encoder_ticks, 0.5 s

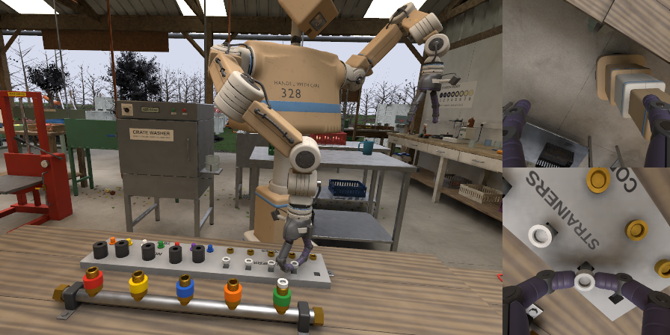R joints 69 16 -116 69 -53 -9 40, 379 -206 872, 0 0 -100, -25 97 0, 16, tips 0 -18 129, 0 15 129. L joints -16 144 19 126 -51 36 -114, 303 361 1260, 0 0 -100, 0 -100 0, 126, tips 0 75 146, 0 -74 147. Torso joints 701. Base. Camera 848 -580 1275, -87 44 -23, 44 90 4
2830,2231,729,2834,1442,1947,2508,16,0,-18,129,0,15,129,1870,3682,2266,3481,1469,2457,755,126,0,75,146,0,-74,147,701,0,0,2048

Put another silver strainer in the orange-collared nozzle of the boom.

2884,2299,749,2922,1399,1950,2516,1,0,-14,128,0,9,127,1870,3682,2266,3481,1469,2457,755,126,0,75,146,0,-74,147,701,0,0,2048
